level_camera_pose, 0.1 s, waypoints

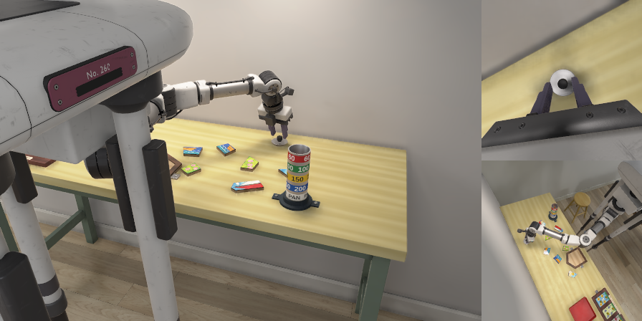R 131 621 1300, 20 93 29, 83 -1 -55, 38. Base. Camera 663, -1 49 87, 100 1 0
R533655575520593529583499445038 B500500500

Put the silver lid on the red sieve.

R533659575520593529583499445038
